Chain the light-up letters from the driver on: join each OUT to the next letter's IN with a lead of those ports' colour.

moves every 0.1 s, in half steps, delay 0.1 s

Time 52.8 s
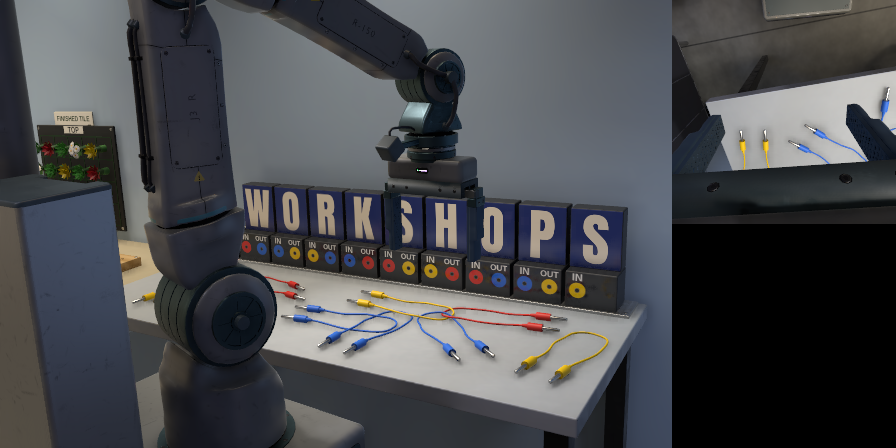C513 R530565483500600500421500561110e458472443

hold
B500500503
B500500510
B500500521
B500500533
B500500544
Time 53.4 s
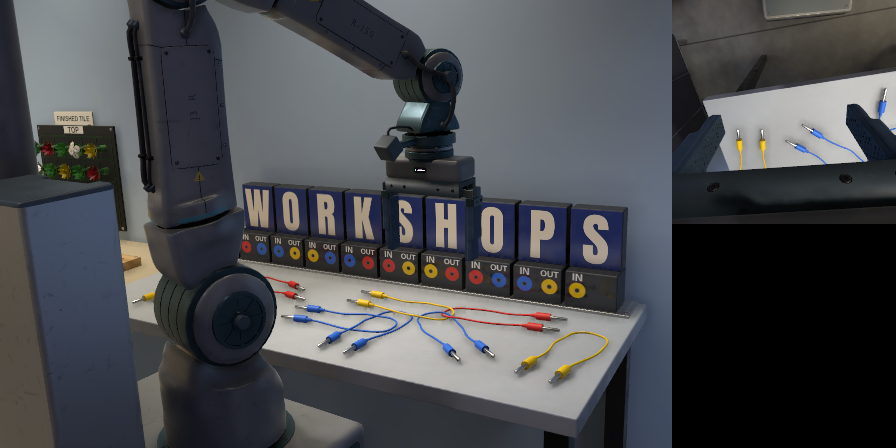C513 R528565485500600500420500560110e458472443

R499500502 B500500553
B500500561
B500500568
B500500575
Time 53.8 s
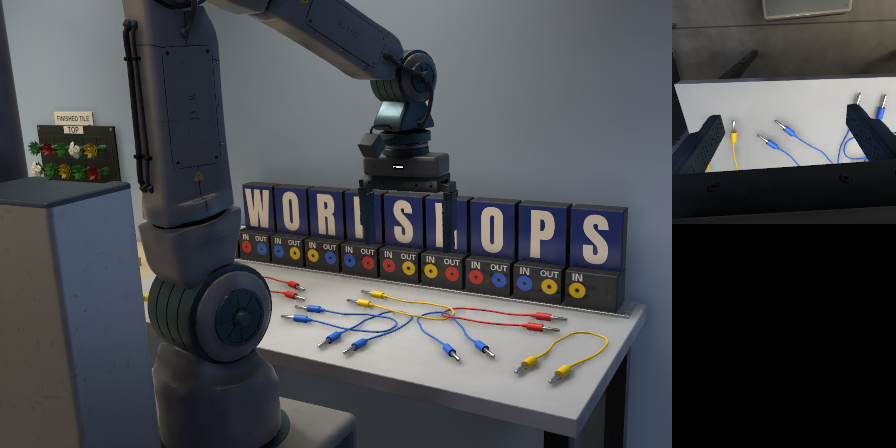C513 R521565495500600500412500548110e457472444

B500500580
B500500584
B500500587
R498500499 B500500588
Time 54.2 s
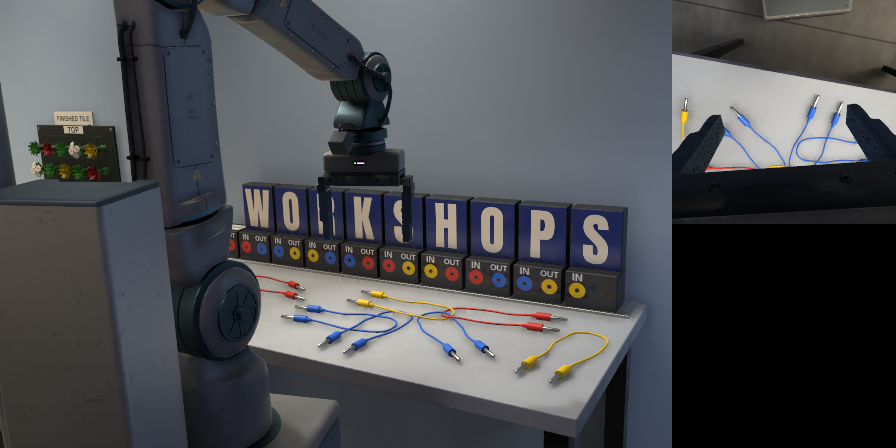C513 R506565509500600500404500528110e455472445

B500500588
B500500586
B500500583
B500500578
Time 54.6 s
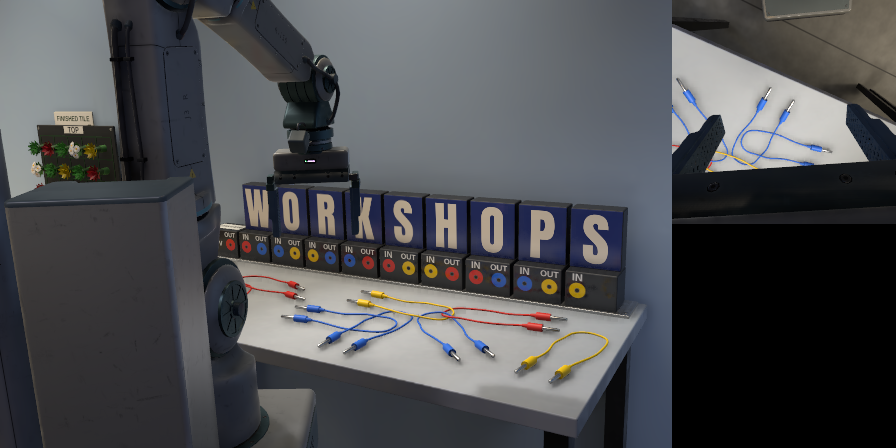C513 R486565519500600500400500504110e452472445

B500500572
B500500565
R502500501 B500500557
B500500548
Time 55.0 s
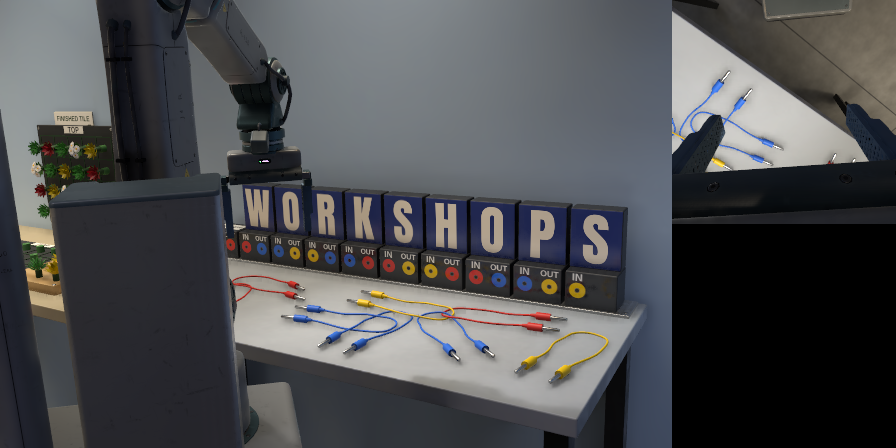C513 R468565525500600500401500483110e450472445

B500500538
B500500527
B500500516
R502500501 B502500506
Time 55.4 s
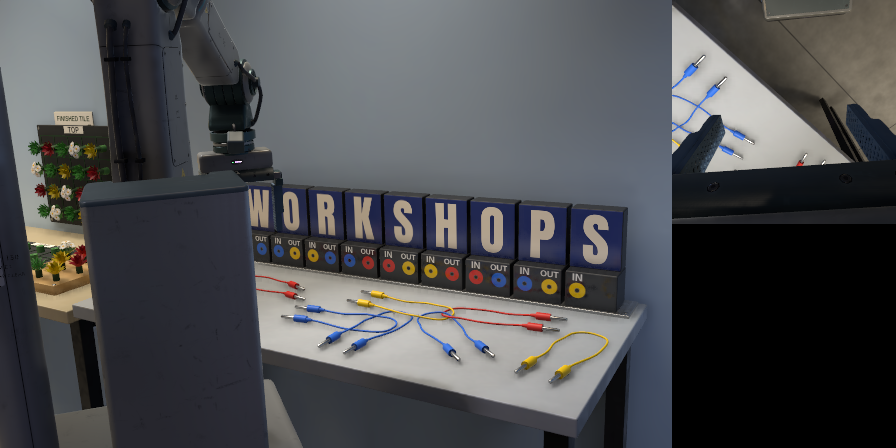C513 R458565526500600500404500472110e449472445

B511500500
B525500499
B541500499
B553500499
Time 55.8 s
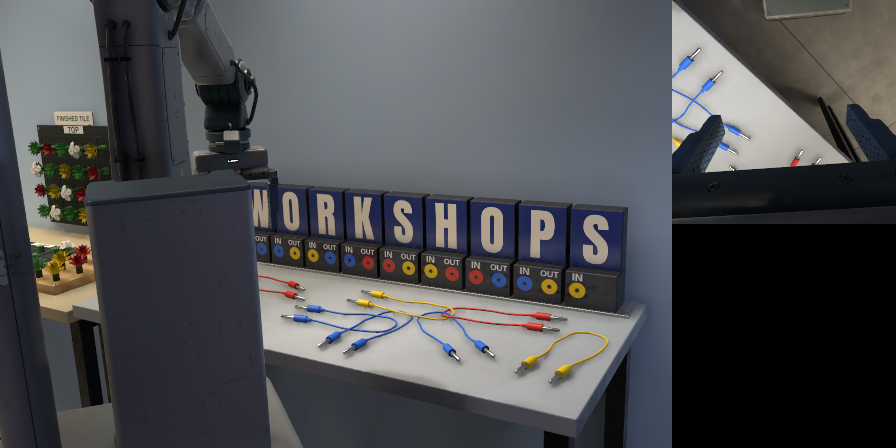C513 R456565530500600500404500471110e447472449

B560500499
B560500500
B555500500
B545500500
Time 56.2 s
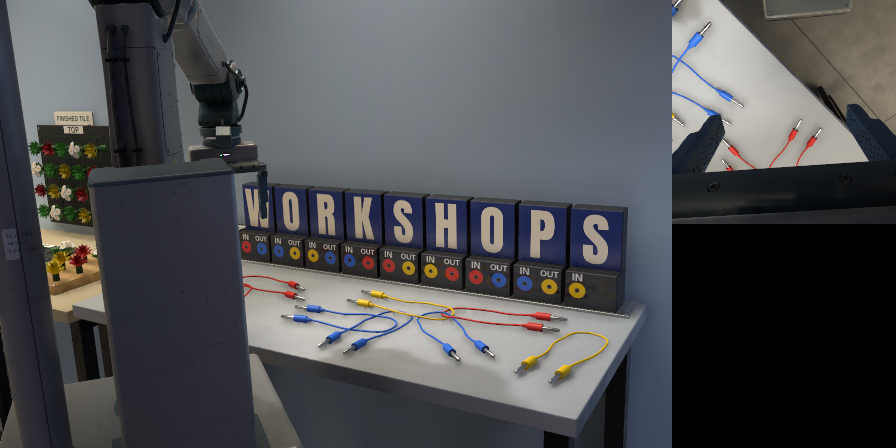C513 R449565552500600500404500471110e441472471

B531500500
R501498496 B515500500
hold
hold
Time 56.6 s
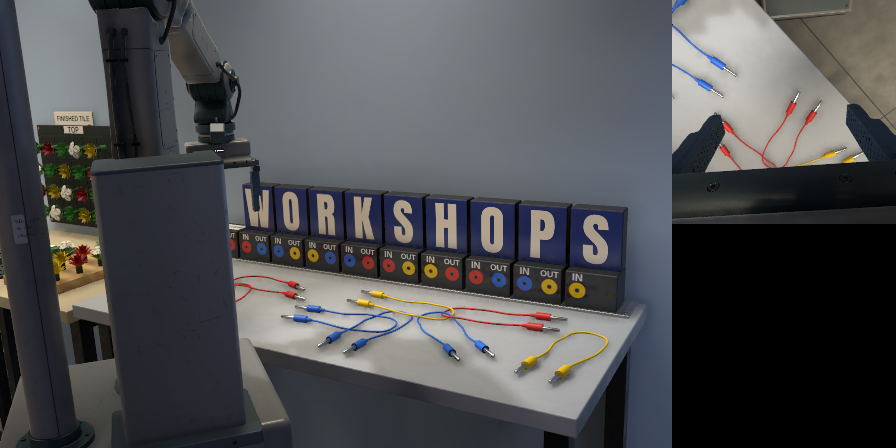C513 R445566566500600499404500471110e437472484

hold
hold
hold
hold
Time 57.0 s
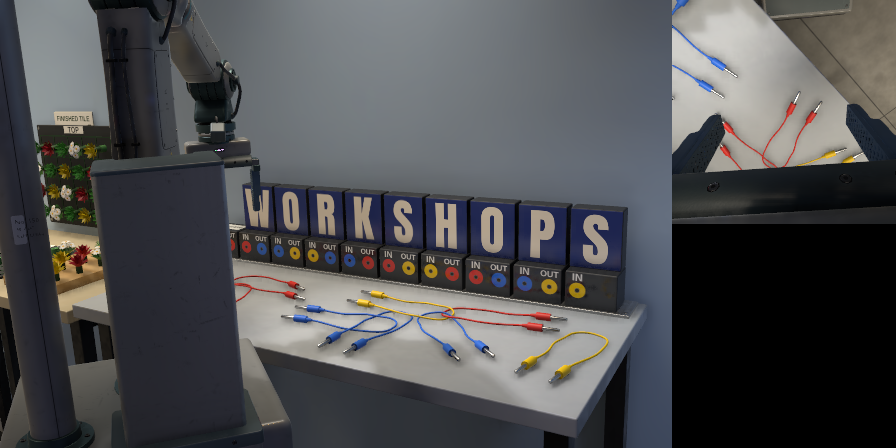C513 R445565565500600500404500471110e437472483

hold
R499500502500496500500
R498502506498490499500
R498504510497482501500
R496508516496476500500
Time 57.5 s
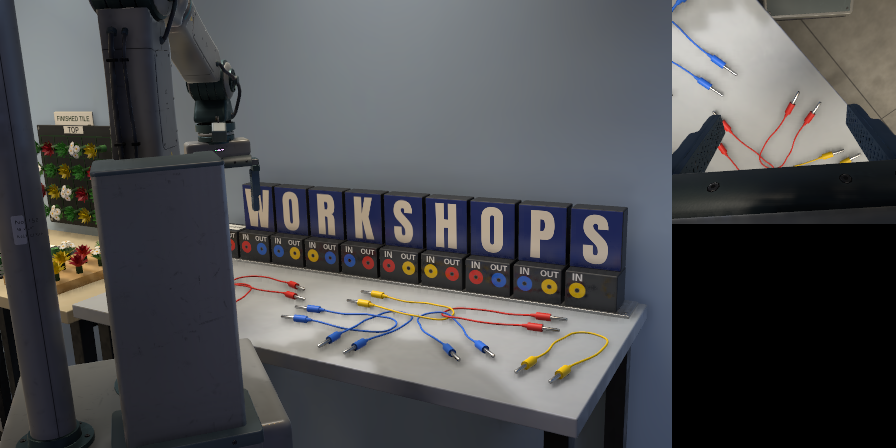C513 R445566565500600499406500467110e437471484

R495510517493468502500
R492512520493460502500
R492514527492452503500
R489518528491446505500
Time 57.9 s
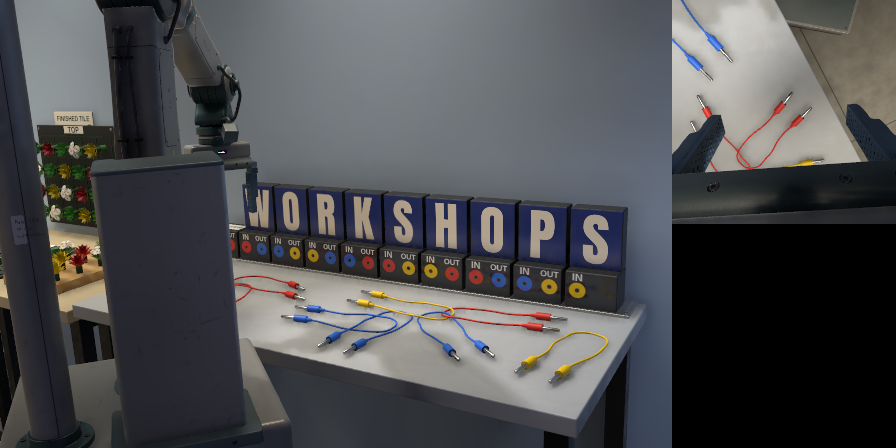C513 R444568569499600495417497445110e437471491

R487522532491442507500
R487526533490436509500
R486530535489432511500
R483532536489428513500
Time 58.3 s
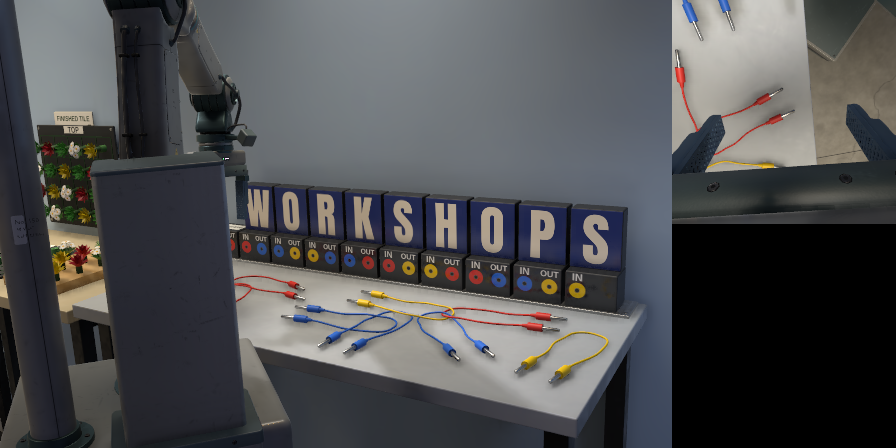C513 R441572576498599487447488416110e436473503

R482536536489426517500
R482538536490424520500
R482542536489426522500
R480542533491426522500
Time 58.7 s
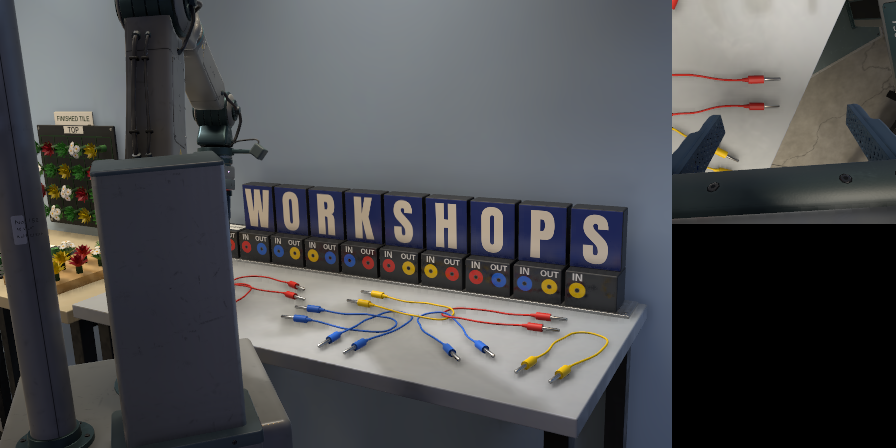C513 R438580583495597477498477403110e435476518

R479544531492426525500
R480544529493428528500
R481546527493432528500e504536566
R480546524493436528500e502536561
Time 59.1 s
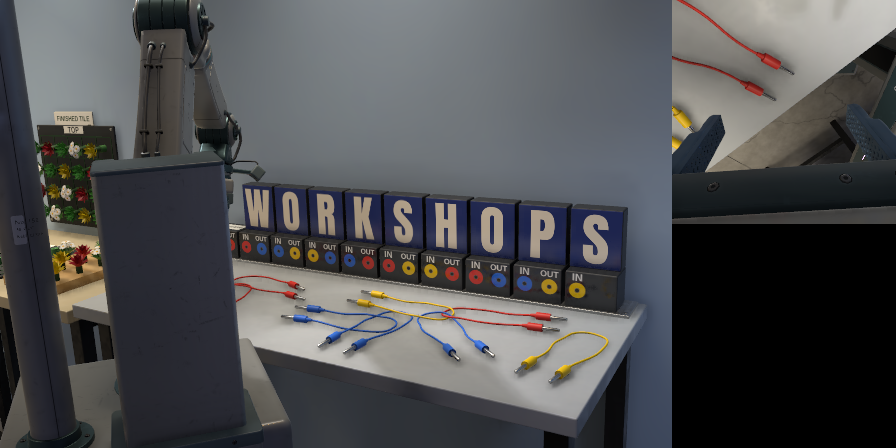C513 R433589589492594468549476416110e437483532

R481544520495442528500e502536555
R483540517496446526500e504534549
R485536516497452525500e503532542
R484532513497458523500e502528538
